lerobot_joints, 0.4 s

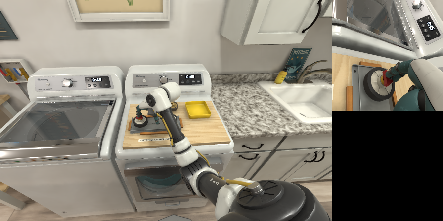R joints 29 14 108 29 -97 -19, 537 -249 1061, 9 -4 -99, 88 48 7, 90, tips 15 -6 124, 24 100 125, 7 100 124, -10 40 66, -21 39 59. Torso joints 431. Base. Head -33 40. Camera 57 -48 1544, 64 -41 -64, -54 -84 0
{"j1.pos": 29.4, "j2.pos": 13.6, "j3.pos": 107.6, "j4.pos": 28.5, "j5.pos": -96.6, "j6.pos": -18.6, "grip.pos": 94, "thumb_x.pos": 14.8, "thumb_y.pos": -5.6, "thumb_z.pos": 124.1, "index_x.pos": 24.1, "index_y.pos": 99.6, "index_z.pos": 125.3, "middle_x.pos": 6.6, "middle_y.pos": 99.9, "middle_z.pos": 124.2, "ring_x.pos": -9.6, "ring_y.pos": 40.2, "ring_z.pos": 65.6, "little_x.pos": -21.3, "little_y.pos": 39.3, "little_z.pos": 59.4, "t1.pos": 431.3, "forward.pos": 0.0, "left.pos": 0.0, "turn_left.pos": 0.0, "pan.pos": -32.8, "tilt.pos": 40.1}

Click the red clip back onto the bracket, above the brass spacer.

{"j1.pos": 34.1, "j2.pos": 12.3, "j3.pos": 106.1, "j4.pos": 26.9, "j5.pos": -104.1, "j6.pos": -18.2, "grip.pos": 90, "thumb_x.pos": 14.8, "thumb_y.pos": -4.6, "thumb_z.pos": 124.1, "index_x.pos": 24.1, "index_y.pos": 97.5, "index_z.pos": 125.7, "middle_x.pos": 6.2, "middle_y.pos": 97.2, "middle_z.pos": 127.3, "ring_x.pos": -9.6, "ring_y.pos": 40.2, "ring_z.pos": 65.8, "little_x.pos": -21.3, "little_y.pos": 39.5, "little_z.pos": 59.5, "t1.pos": 431.1, "forward.pos": 0.1, "left.pos": 0.2, "turn_left.pos": 0.0, "pan.pos": -32.8, "tilt.pos": 40.1}
